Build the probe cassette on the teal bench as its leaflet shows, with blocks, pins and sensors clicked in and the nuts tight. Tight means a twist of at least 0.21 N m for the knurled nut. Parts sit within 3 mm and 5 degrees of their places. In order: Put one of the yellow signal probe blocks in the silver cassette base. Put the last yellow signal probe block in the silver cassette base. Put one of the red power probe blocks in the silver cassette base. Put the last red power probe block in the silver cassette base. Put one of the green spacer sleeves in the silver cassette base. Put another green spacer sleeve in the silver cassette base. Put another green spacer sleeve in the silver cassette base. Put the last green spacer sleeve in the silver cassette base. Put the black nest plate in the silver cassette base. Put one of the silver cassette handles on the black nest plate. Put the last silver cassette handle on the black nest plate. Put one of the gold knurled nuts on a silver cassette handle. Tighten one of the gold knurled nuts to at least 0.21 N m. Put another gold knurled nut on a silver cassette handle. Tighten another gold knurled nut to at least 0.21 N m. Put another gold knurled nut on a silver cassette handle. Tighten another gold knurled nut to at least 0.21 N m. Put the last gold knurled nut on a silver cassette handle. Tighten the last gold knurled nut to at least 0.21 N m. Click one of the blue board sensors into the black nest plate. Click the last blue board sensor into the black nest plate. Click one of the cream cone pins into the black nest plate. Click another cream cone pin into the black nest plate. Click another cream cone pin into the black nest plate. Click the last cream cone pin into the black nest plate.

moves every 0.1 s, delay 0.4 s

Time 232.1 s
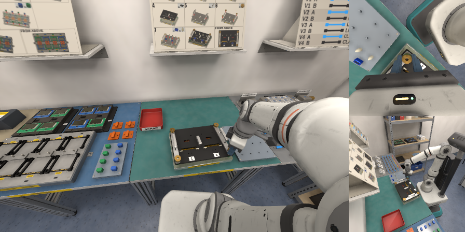C543 R562621318501600500435500424026e532519242

R500500500500449500500
R500500501500448500500
R500500500500447499500
R500500500499447499500
R500500500499447499500
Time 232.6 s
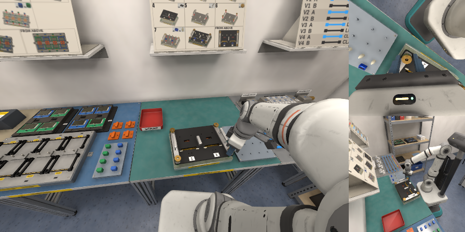C543 R562621318501600500439501421034e531519242

R500500500499447500500
R500500500500447500500
R500500500500448500500
R500500500499448499500
R500500500499447499500
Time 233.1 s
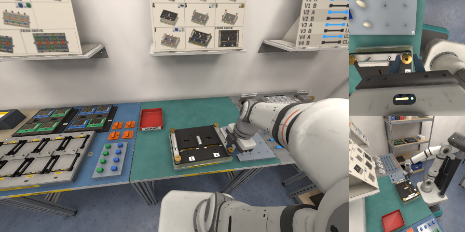C543 R562621318501600500521500402034e532519242

R500500500500447500500
R500500500500447500500
R500500500499447499500
R500500500499447499500
R500499500500448500500
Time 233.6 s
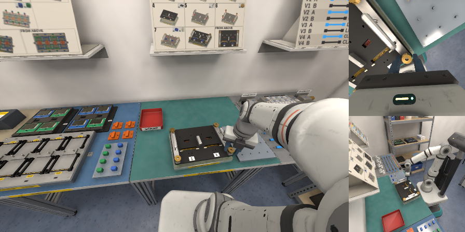C543 R562621318501600500592499461034e532519242

R500499500500448500500
R500500500500447499500
R500500500500447499500
R500500500499447499500
R500500500499447499500
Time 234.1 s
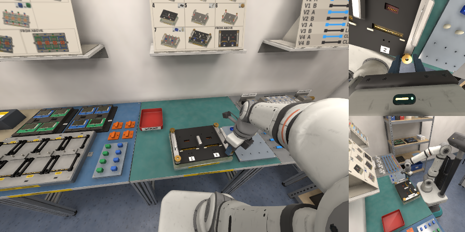C543 R562621318500600500579500562034e531519242

R500500500499448500500
R500500500500448500500
R500500500500447500500
R500500500500451500466
R500500500500471500500
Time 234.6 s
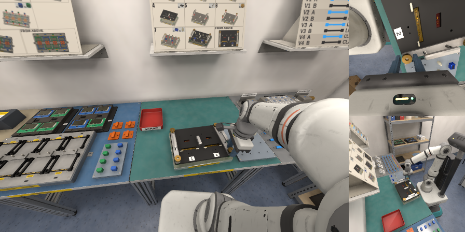C543 R562621318501600500494500600034e532519242

hold
R500500500500501500500
hold
hold
hold
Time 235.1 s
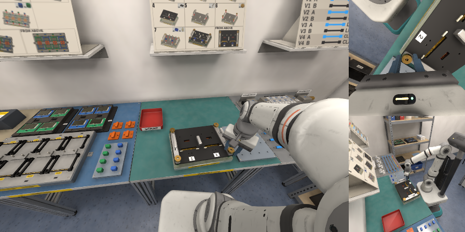C543 R562621318500600500422500563028e531519242

hold
R500500500500521500500
R500499500500543500500
R500499500500552500500
R500499500501552500500
R500499500501553500500
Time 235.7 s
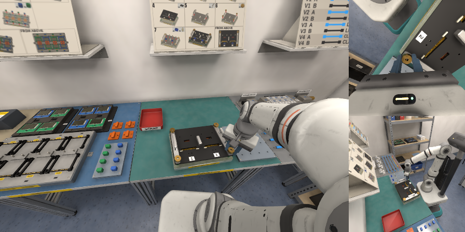C543 R562621318500600500423500564027e531519242

R500499500501553501500
R500500500501553501500
R500500500501553500500
R500500500501553500500
R500500500501553500500
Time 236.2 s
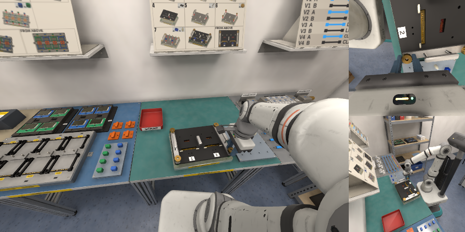C543 R562621318501600500499500600027e532519242

R500500500501553500500
R500500500501552500500
R500500500501552500500
R500500500501553500500
R500500500501553500500
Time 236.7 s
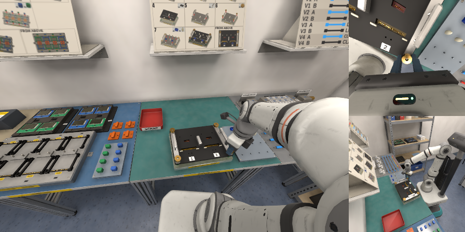C543 R562621318501600500582500557027e532519243

R500500500501553501500
R500500500501553501500
R500500500501553501500
R500500500501553501500
R500500500501553501500
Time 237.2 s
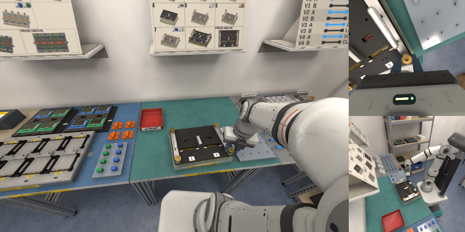C543 R562621319501600500594499465027e532519243

R500500500501553501500
R500500500501553500500
R500500500501553500500
R500500500501552500500
R500500500502552500500
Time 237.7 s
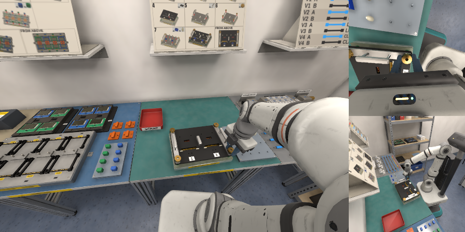C543 R562621318501600500525500403027e532519243

R500500500502549500510
R500500500501530500507
R500500500500505500500
R500499500500478500500
R500499500500458499500
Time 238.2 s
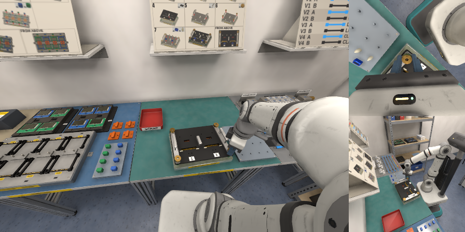C543 R562621318500600499442500418027e532519243

R500500500500449499500
R500500500500447500500
R500500500500447500500
R500500500499447500500
R500500500499447499500
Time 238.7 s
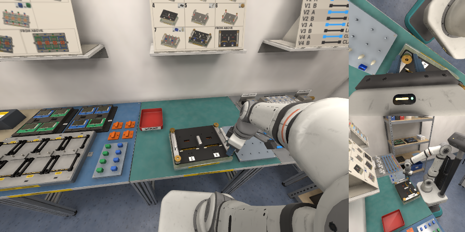C543 R562621318501600500438500421034e532519242

R500500501500447499500
R500500500500447500500
R500500500499448500500
R500500500499448499500
R500500500500447499500
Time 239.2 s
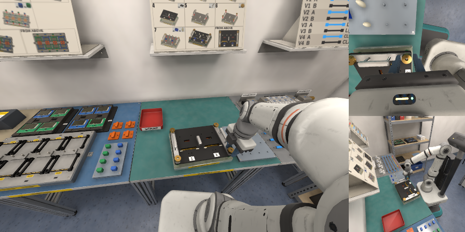C543 R562621318501600500530500405034e532519242

R500500500500447500500
R500500500499447500500
R500500500499447499500
R500500500500447499500
R500499500500448500500
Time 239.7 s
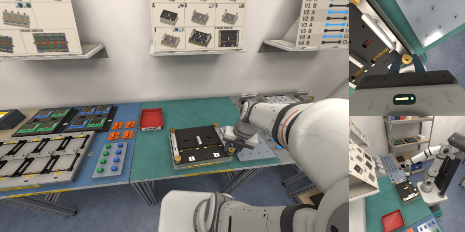C543 R562621319501600501596499470034e532519242

R500499500499448500500
R500500500499447499500
R500500500500447499500
R500500500500447500500
R500500500500447500500
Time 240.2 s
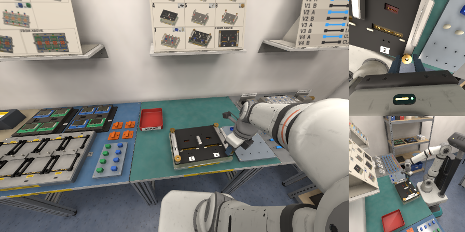C543 R562621319500600501579499562034e532519242

R500500500500447499500
R500500499500448499500
R500500500499448499500
R500500500499451500466
R500500500500470500500
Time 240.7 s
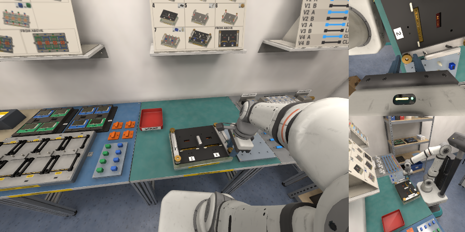C543 R562621318500600500494500600034e532519243

R500500500500492500500
hold
hold
hold
hold
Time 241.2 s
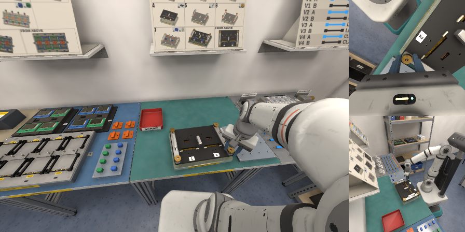C543 R562621318500600500423500564033e532519242

R500499500500522500500
R500499500501543500500
R500499500501552500500
R500499500501552501500
R500499500501553501500
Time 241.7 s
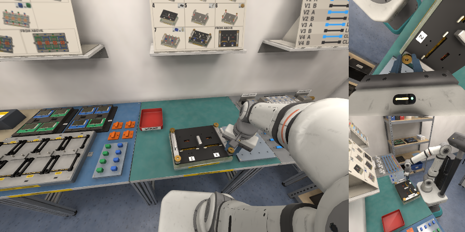C543 R562621318501600500425500566026e532519243

R500499500501553501500
R500499500501553500500
R500499500501553500500
R500499500501553500500
R500499500501552500500
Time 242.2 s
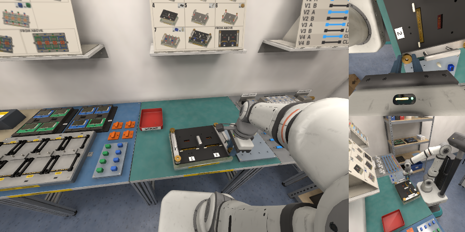C543 R562621318500600500509500600026e532519243

R500499500501552500500
R500500499501553500500
R500500499501553500500
R500500499501553500500
R500500499500553501500
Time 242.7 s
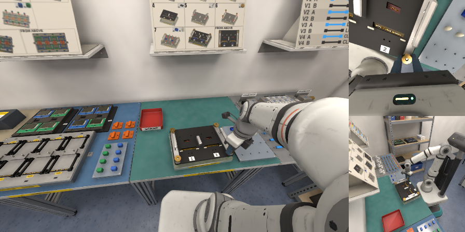C543 R562621318500600500582500557026e532519243

R500500499500553501500
R500500499500553501500
R500500499501553501500
R500500500501552501500
R500500500501552501500
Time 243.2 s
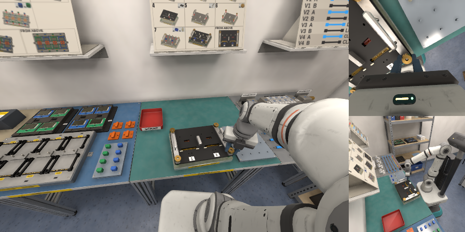C543 R562621318501600500590499456026e532519242

R500500500501553501500
R500500500501553501500
R500500500501553500500
R500500500501553500500
R500500500501553500500
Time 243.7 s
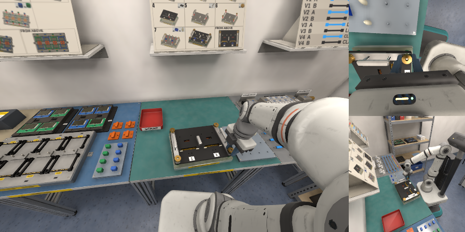C543 R562621318501600500516500401026e532519243

R500500500501549500510
R500500500501529500508
R500500500501505500500
R500499500501478499500
R500499500500458499500
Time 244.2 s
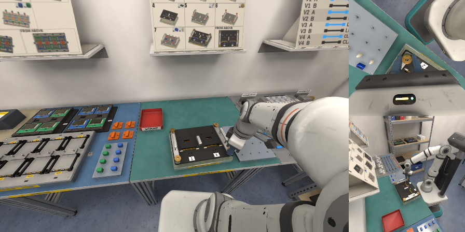C543 R562622318500600500434500425026e532519243

R500500500499449500500
R500501500499447500500
R500500500500447500500
R500499500500447499500
R500500500499447499500
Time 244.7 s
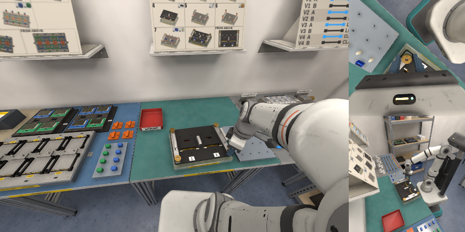C543 R562621318501600501439501421034e532519242

R500500500499447500500
R500500500499448500500
R500500500500448500500
R500500500500447500500
R500500500500447499500
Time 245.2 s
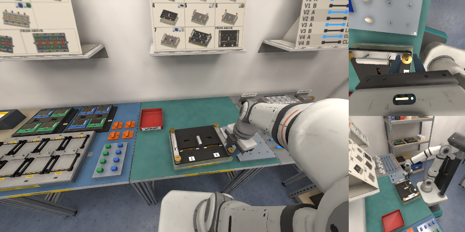C543 R562622318501600500539500408034e532519242

R500500500499447499500
R500500500499447499500
R500500500499447500500
R500500500500448500500
R500499500500448500500
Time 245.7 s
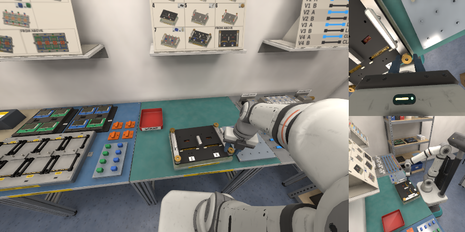C543 R562622318501600501598499480034e532519242

R500499500500447499500
R500500500500447499500
R500500500499447499500
R500500500499447500500
R500500500500447500500
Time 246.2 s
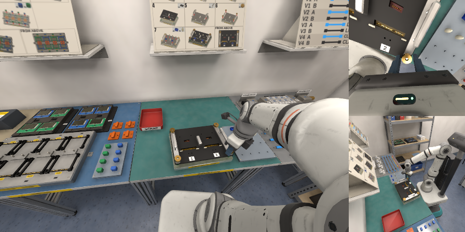C543 R562621318500600500573500569034e532519243

R500500500500448500500
R500500500500448499500
R500500500500447499500
R500500500500451499466
R500500500499471500500
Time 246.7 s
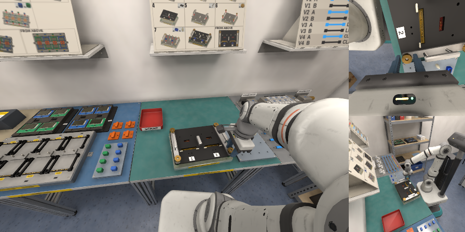C543 R562621318500600500494500600034e532519243

hold
R500500500500501500500
hold
hold
hold
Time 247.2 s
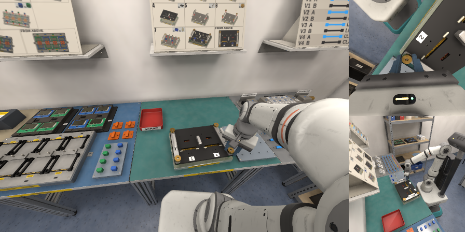C543 R562622318501600500422500563029e532519243

hold
R500499500500522500500
R500499500501544500500
R500499500501553501500
R500499500501554501500
R500499500501554501500
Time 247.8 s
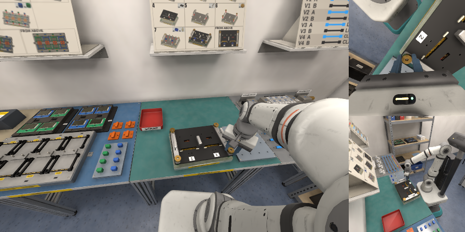C543 R562622318501600500425500566027e532519243

R500499500501554500500
R500499500501554500500
R500499500501554501500
R500499500501554501500
R500500500501554500500
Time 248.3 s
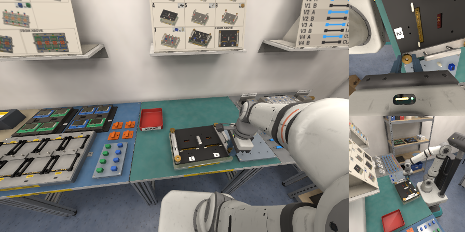C543 R562622318501600500511500599027e532519243

R500500500501554500500
R500500500501554500500
R500500499501554500500
R500500499501554500500
R500500499501554500500
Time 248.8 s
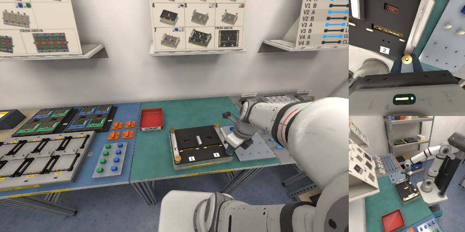C543 R562622319500600500584500554027e532519243

R500500499500554501500
R500500499500554501500
R500500500501554501500
R500500500501554501500
R500500500501553501500
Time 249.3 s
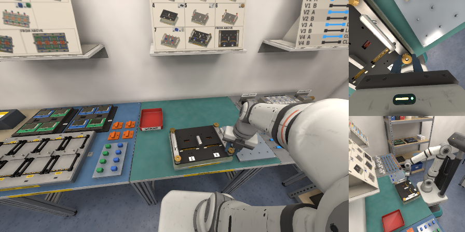C543 R562622318501600501587499450027e532519242

R500500500501547501500
R500500500501539501500
R500500500501531500500
R500500500501525500500
R500500500501519500500
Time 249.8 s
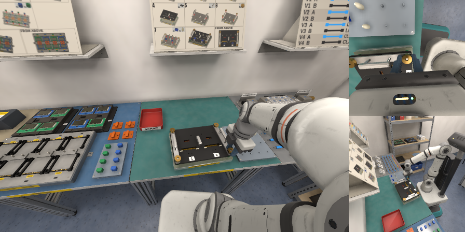C543 R562622318501600500517500401027e532519243

R500500500500513500500
R500500500500507500500
hold
hold
R500500500500507500500
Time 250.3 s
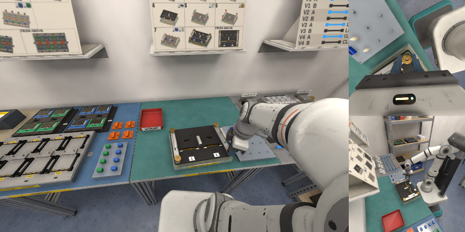C543 R562622318501600500462501408027e532519243

R500500500500512500500
R500500500500509500500
hold
hold
R500500500500501500510
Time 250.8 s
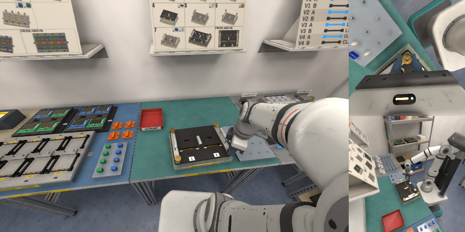C543 R562622318501600500455500411026e532519243

R500500500500501500509
hold
hold
hold
hold
hold
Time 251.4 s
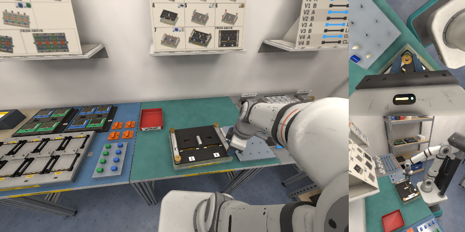C543 R562622318501600500449500414034e532519243

hold
R500492500
R500484501500499500500
R502474503500493500500
R504470507500485500500
R508475515500474500500
R512487523500464500503
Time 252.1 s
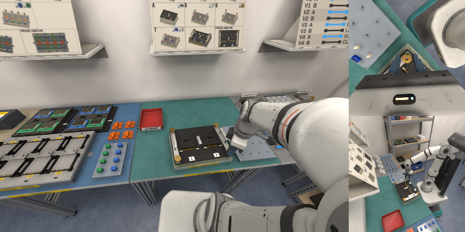C543 R562620318501600500448500414035e532519242

R515501528499457500500
R515510529499453500500
R515515530500452500500
R515515530500453500500
R515515529500453500500
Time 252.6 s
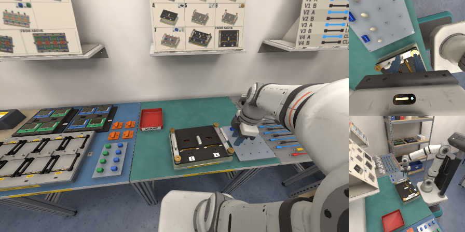C543 R566609326500600500490500401035e532519244

R515515529500452500500
R516516529501452500500
R516515529501453500500
R515515529500454500500
R514516528500457499500
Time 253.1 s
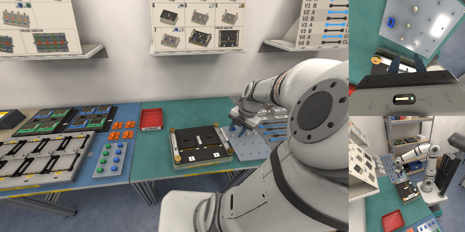C543 R574616342500600499569500428038e540517264

R513515525500469499500
R511513520500482500500
R507510514501492500500
R504507508
R502503503
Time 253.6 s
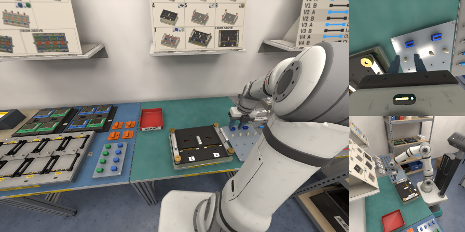C543 R582625357500600499600500501038e549520282

R501501501500500500500
hold
hold
R499503500
R499507501
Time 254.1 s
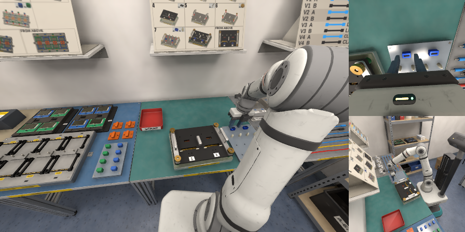C543 R585629362500600500599500512038e552522290

R499510501
R500511500
R500509500
R500506500
hold
hold
